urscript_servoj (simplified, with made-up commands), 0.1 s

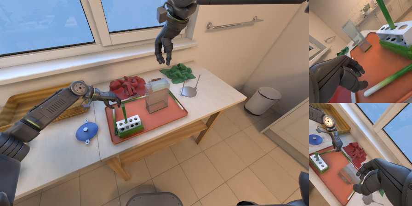R joints 139 22 -123 86 127 -64 20, 523 -58 335, -21 -13 -97, 83 51 -25, 21, tips 13 23 105, 20 56 105, 6 56 106, -8 34 56, -18 33 50. L joints 55 49 -57 82 103 -59 -52, 568 198 47, 6 -16 -99, -35 92 -17, 18, tips 13 -24 104, 20 -55 105, 5 -55 105, -9 -33 56, -18 -33 50. Torso joints 703. Base. Head -3 47. Camera 134 -3 533, 68 -3 -73, -5 -100 0
right: servoj([2.4193, 0.3885, -2.1383, 1.5091, 2.2153, -1.1197, 0.3426])
right: rq_move(189)
right: set_thumb([0.013, 0.023, 0.105])
right: set_index([0.020, 0.056, 0.105])
right: set_middle([0.006, 0.056, 0.106])
right: set_ring([-0.008, 0.034, 0.056])
right: set_little([-0.018, 0.033, 0.050])
left: servoj([0.9547, 0.8504, -0.9894, 1.4321, 1.7895, -1.0324, -0.9120])
left: rq_move(197)
left: set_thumb([0.013, -0.024, 0.104])
left: set_index([0.020, -0.055, 0.105])
left: set_middle([0.005, -0.055, 0.105])
left: set_ring([-0.009, -0.033, 0.056])
left: set_little([-0.018, -0.033, 0.050])
set_torso([0.703])
set_base([0.000, 0.000, 0.0000])
set_head([-0.0462, 0.8186])

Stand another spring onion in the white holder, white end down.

right: servoj([2.4200, 0.3889, -2.1384, 1.5103, 2.2151, -1.1194, 0.3433])
right: set_ring([-0.008, 0.034, 0.055])
right: set_little([-0.018, 0.034, 0.049])
left: servoj([0.9564, 0.9546, -1.0382, 1.6568, 1.6941, -1.0733, -0.7524])
left: set_index([0.020, -0.055, 0.106])
left: set_little([-0.018, -0.033, 0.051])
